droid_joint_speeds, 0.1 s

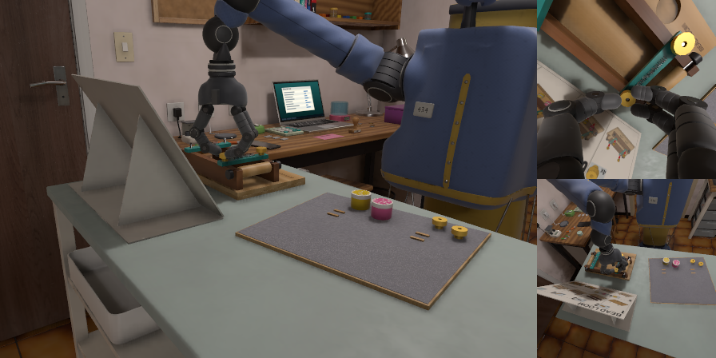R joints 126 35 -118 105 -77 26 31, 746 -201 88, 0 0 -100, -58 81 0, 13, tips 0 -19 158, 15 16 160, -15 18 161. Torso joints 453. Base. Camera 1281 591 319, -62 -73 -29, -76 64 0

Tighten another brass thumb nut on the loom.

[0.26, -0.11, -0.43, 0.05, 0.40, 0.16, 1.17, 1.00, 0.000, 0.000, 0.000, 0.000, 0.000, 0.000, 0.000, 0.000, 0.000, 0.006, 0.000, 0.000, 0.00]
